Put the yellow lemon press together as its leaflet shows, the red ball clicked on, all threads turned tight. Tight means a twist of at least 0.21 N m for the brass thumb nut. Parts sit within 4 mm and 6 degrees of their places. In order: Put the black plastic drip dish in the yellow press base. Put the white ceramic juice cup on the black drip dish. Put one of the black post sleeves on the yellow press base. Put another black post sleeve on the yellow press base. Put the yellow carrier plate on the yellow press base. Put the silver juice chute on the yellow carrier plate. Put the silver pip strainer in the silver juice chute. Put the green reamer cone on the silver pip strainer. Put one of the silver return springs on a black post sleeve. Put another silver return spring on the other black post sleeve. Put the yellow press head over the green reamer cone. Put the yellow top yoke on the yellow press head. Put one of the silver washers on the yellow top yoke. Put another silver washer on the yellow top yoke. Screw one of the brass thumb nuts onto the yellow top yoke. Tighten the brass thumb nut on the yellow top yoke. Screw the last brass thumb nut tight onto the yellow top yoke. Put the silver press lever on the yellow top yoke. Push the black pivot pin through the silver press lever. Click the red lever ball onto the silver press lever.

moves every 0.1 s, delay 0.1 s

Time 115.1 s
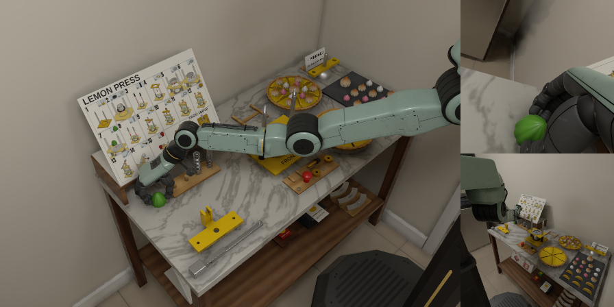C545 R438773470500600500403500476039t520526649i531584650m508585650r487550569e551705470

R500485500e501487500
R500479500e501483500
R501476500e501484500
R501478500e501483500
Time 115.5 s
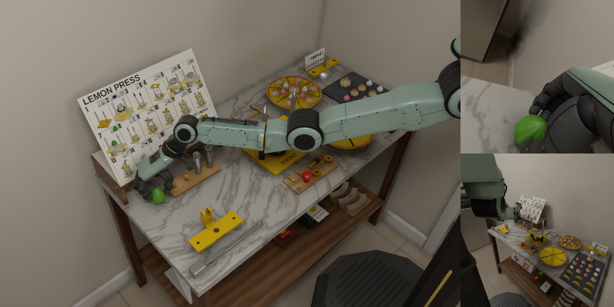C545 R438764470500600500403500476039t520526649i530584650m508585650r487551567e551699470

R500481500e500481500
R500483500e500481500
R500482500e500481500
R500481500e500481500
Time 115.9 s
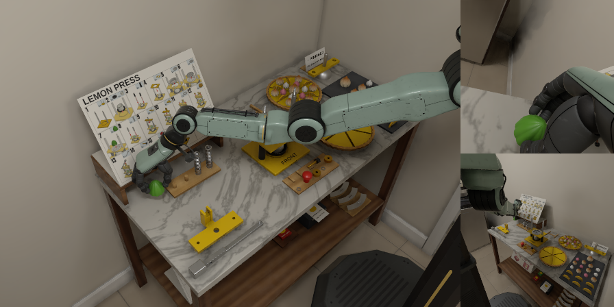C545 R438755470500600500403500476039t520526649i530584650m508585650r487551567e551691470

R500481500e500482500
R500482500e501483500
R500484500e500483500
R500484500e501483500
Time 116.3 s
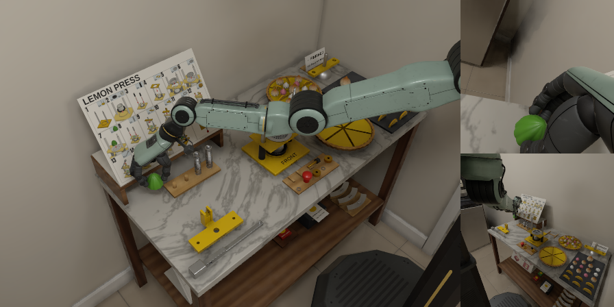C545 R438749470500600500403500476039t520526649i530584650m508585650r487551567e551683470

R500483500e501483500
R501483500e501483500
R501481500e501482500
R500480500e500481500
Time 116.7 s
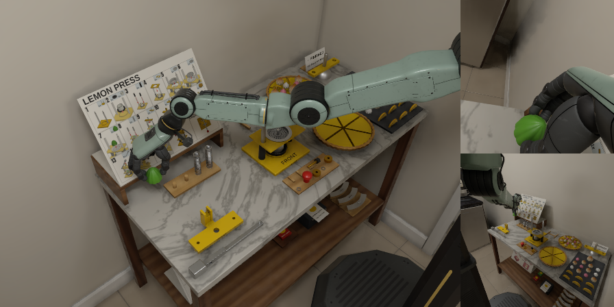C545 R438741470500600500403500476039t520526649i530584650m508585650r487551567e551675470

R500481500e500481500
R500482500e500481500
R500482500e500482500
R500484500e500482500
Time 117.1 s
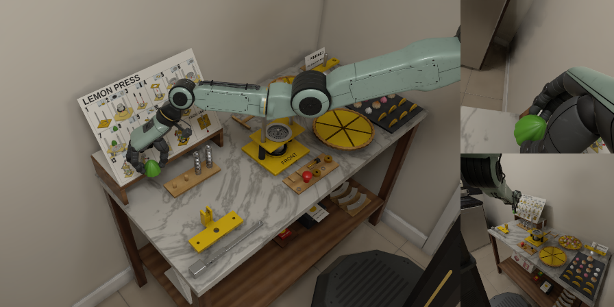C545 R438733470500600500403500476039t520526649i530584650m508585650r487551567e551667470

R500489500e500481500
R500495500e501487500
hold
hold
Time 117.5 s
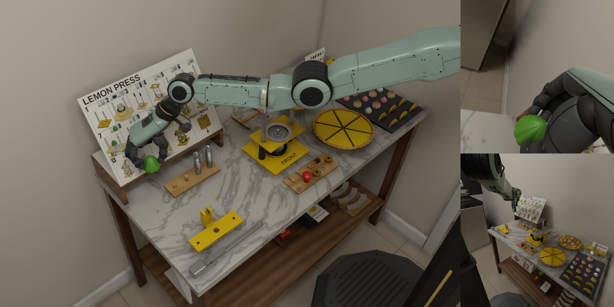C545 R438730470500600500403500476039t520526649i530584650m508585650r487551567e551662470

hold
hold
R507499502
R514499504500501500500
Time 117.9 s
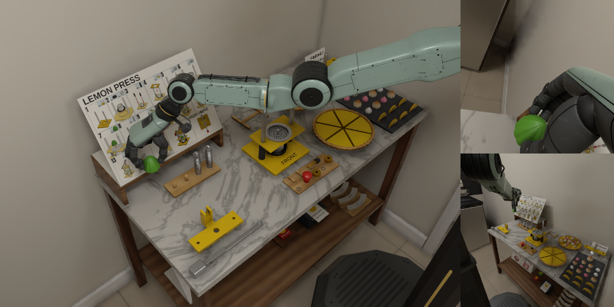C545 R440730471500600500403500476039t520526649i530584650m508585650r487551567e552664470

R521500505500503499500
R524499506500503498500
R527500506500503498500
R531500507501504498500
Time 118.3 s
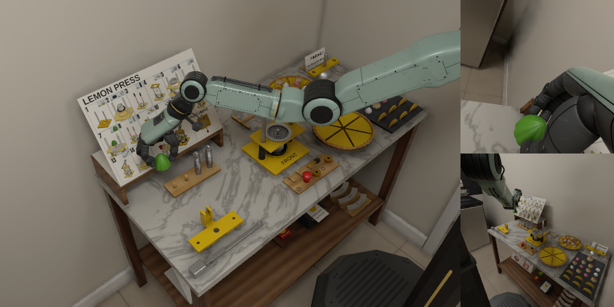C545 R449730473501600500402501480039t520526649i530584650m508585650r487551567e562680470

R535500508501505498500
R538500509500505497500
R543500511500505496500
R547500512500506496500
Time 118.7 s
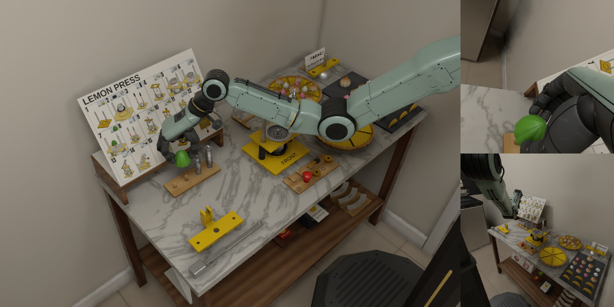C545 R466730477504600501401504488039t520526649i530584650m508585650r487551567e575694469

R550500512500506497500
R552500512500506497500
R552501513500506497500
R552502514500506498500
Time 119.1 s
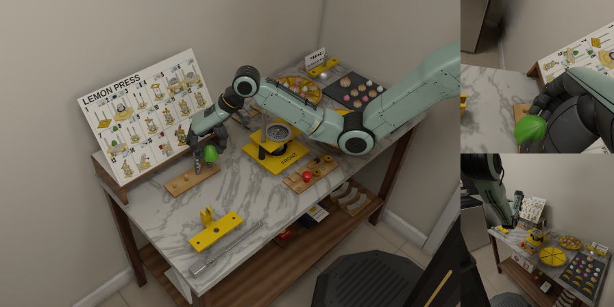C545 R491730482506600500400506499039t520526649i530584650m508585650r487551567e591705469

R551502515500507499500
R551502516501507499500t500513498m500493498r500501500
R552502516501507500500
R552503516500507501500
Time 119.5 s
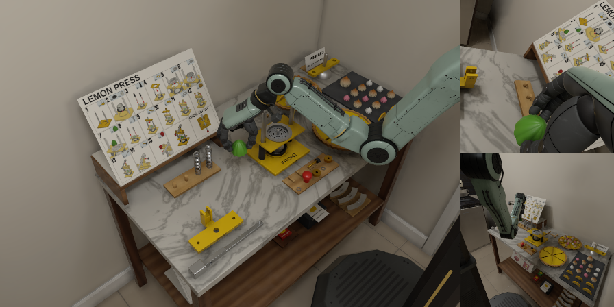C545 R514731489504600500401504510039t519526649i530584650m508585650r487552567e610714467

R552504517500506502500
R552504518501506503500
R551505519501507504500
R549507522501508505500
